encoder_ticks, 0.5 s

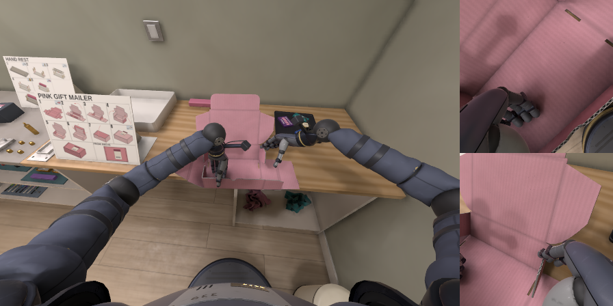R joints 59 55 -66 99 89 -52 39, 537 -160 896, -30 56 -77, 95 20 -22, 96, tips 15 -17 120, 21 110 123, 4 112 122, -13 112 118, -28 110 99. L joints 52 17 -60 94 52 -105 51, 458 36 837, -55 10 -83, -81 15 56, 63, tips 15 -8 124, 21 -85 125, 4 -87 125, -13 -87 122, -27 -89 109. Torso joints 665. Base. Head 0 49. Camera 125 0 1375, 66 0 -75, 0 -100 0
2714,2677,1295,3170,3061,1461,2490,96,15,-17,120,21,110,123,4,112,122,-13,112,118,-28,110,99,2642,2241,1371,3120,2637,855,2627,63,15,-8,124,21,-85,125,4,-87,125,-13,-87,122,-27,-89,109,665,0,0,2048,2047,2601

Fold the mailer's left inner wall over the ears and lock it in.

2701,2741,1255,3303,2952,1511,2682,96,15,-18,120,21,117,117,5,112,122,-12,112,119,-28,110,99,2639,2236,1366,3097,2642,856,2618,70,15,-12,125,22,-102,124,3,-92,127,-13,-87,122,-27,-89,109,663,0,0,2048,2047,2601
